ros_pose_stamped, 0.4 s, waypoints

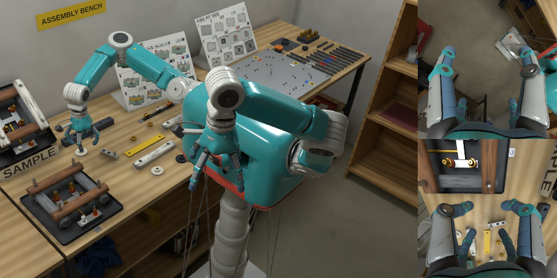R 345 -485 181, 0 0 -100, -69 -72 0, 66, tips 0 -39 123, 39 0 123, 0 40 123, -39 0 123. L 433 236 576, 0 0 -100, 0 -100 0, 126, tips 0 73 123, 73 0 123, 0 -73 123, -73 0 123. Base. Camera 1003 703 1240, -59 -52 -62, -69 72 6
right_pose: {position: {x: 0.3446, y: -0.4852, z: 0.1806}, orientation: {x: -0.927, y: 0.374, z: -0.002, w: 0.000}}
right_gripper: {position: 0.0655}
right_thumb: {thumb_x: 0.0000, thumb_y: -0.0394, thumb_z: 0.1226}
right_index: {index_x: 0.0393, index_y: 0.0000, index_z: 0.1225}
right_middle: {middle_x: 0.0000, middle_y: 0.0395, middle_z: 0.1230}
right_ring: {ring_x: -0.0391, ring_y: 0.0000, ring_z: 0.1226}
left_pose: {position: {x: 0.4326, y: 0.2360, z: 0.5763}, orientation: {x: 1.000, y: 0.000, z: 0.002, w: 0.001}}
left_gripper: {position: 0.1261}
left_thumb: {thumb_x: 0.0000, thumb_y: 0.0727, thumb_z: 0.1231}
left_index: {index_x: 0.0728, index_y: 0.0000, index_z: 0.1231}
left_middle: {middle_x: 0.0000, middle_y: -0.0728, middle_z: 0.1231}
left_ring: {ring_x: -0.0728, ring_y: 0.0000, ring_z: 0.1231}
base: {forward: 0.0000, left: 0.0000, turn_left: 0.000}

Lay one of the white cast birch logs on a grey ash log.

right_pose: {position: {x: 0.3037, y: -0.5297, z: 0.1344}, orientation: {x: -0.929, y: 0.370, z: 0.003, w: -0.004}}
right_gripper: {position: 0.0657}
right_thumb: {thumb_x: 0.0000, thumb_y: -0.0393, thumb_z: 0.1226}
right_index: {index_x: 0.0392, index_y: 0.0000, index_z: 0.1226}
right_middle: {middle_x: 0.0000, middle_y: 0.0404, middle_z: 0.1230}
right_ring: {ring_x: -0.0399, ring_y: 0.0000, ring_z: 0.1226}
left_pose: {position: {x: 0.4329, y: 0.2363, z: 0.5762}, orientation: {x: 1.000, y: 0.000, z: 0.002, w: 0.001}}
